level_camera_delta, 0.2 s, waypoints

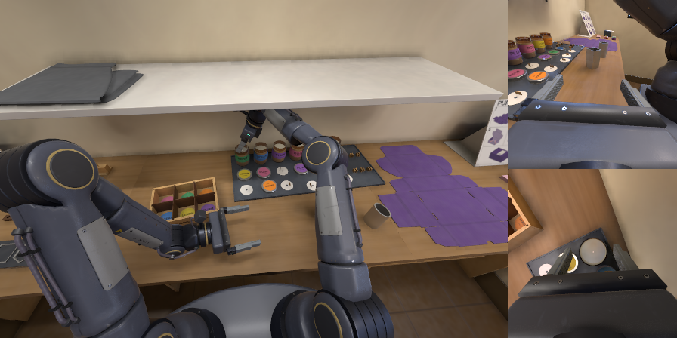R -53 513 639, -41 91 9, 21 0 98, 78. L -10 531 266, 95 14 28, 28 0 -96, 110. Base. Head -8 46. Camera 635, 0 73 69, 100 0 0

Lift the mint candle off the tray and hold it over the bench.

R499537500499501500500 L500500500 B500500500 E501500
